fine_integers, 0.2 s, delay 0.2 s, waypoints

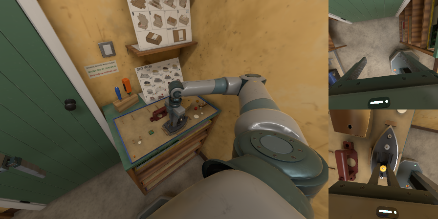R 458 -345 60, 0 0 -100, -100 -2 0, 23. L 496 344 143, 0 0 -100, 0 -100 0, 128. Base. Head -34 44. Camera 122 -46 622, 59 -40 -70, -56 -83 0
45847,-34471,6025,22424,-21999,-11,2278,49600,34449,14252,31411,6,-37,12800,0,0,0,-5971,7737

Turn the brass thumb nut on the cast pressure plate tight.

45537,-34283,6033,9000,-30089,-15,2006,49601,34435,14254,31410,7,-22,12800,-3,1,-8,-5963,7739
